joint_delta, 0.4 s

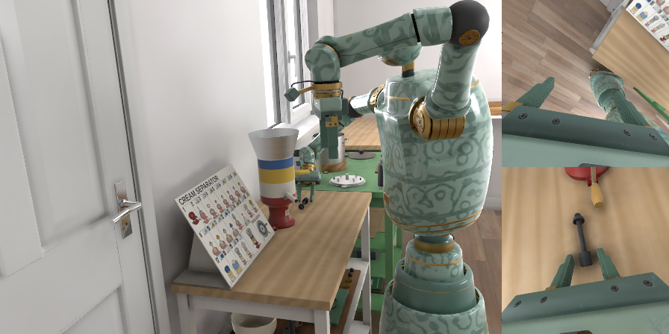R joints 56 81 -93 75 -48 59 48, 371 -484 21, 19 58 -80, 95 -32 0, 44. L joints 8 138 5 111 164 -91 45, 391 380 424, 0 0 -100, 0 -100 0, 110. Torso joints 288. Base. Camera 554 1473 662, 2 -97 -24, -100 0 -8

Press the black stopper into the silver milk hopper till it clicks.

R496493500493504497496500 B500500500
